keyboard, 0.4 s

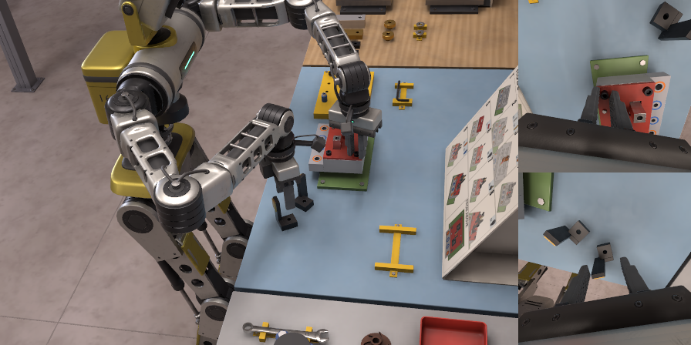R -68 1047 1138, 0 100 0, 31 0 -95, 50. L 103 1048 1270, 0 100 1, -86 0 51, 18. Base. Camera 2017, -8 65 76, 99 12 0

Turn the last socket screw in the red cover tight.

L> q14 x18
